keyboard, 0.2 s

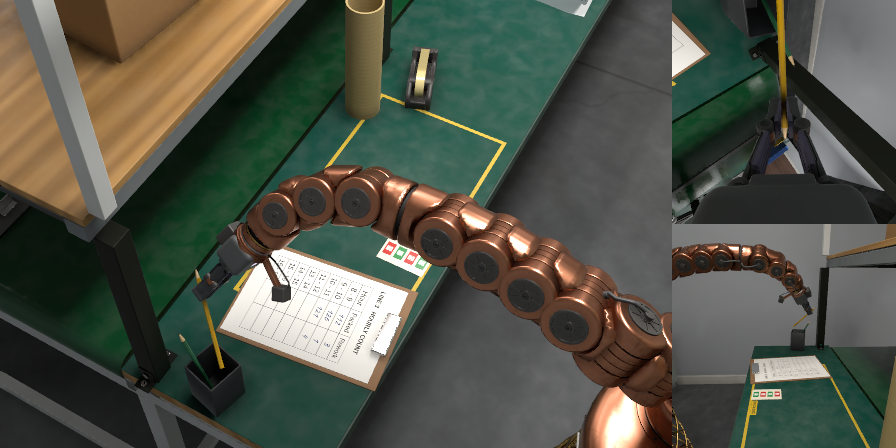R -224 1302 851, -65 74 -17, -46 -56 -69, 6. Camera 1521, 0 80 60, 100 1 0

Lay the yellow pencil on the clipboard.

> d10 f6 w2 k4 e7 l2
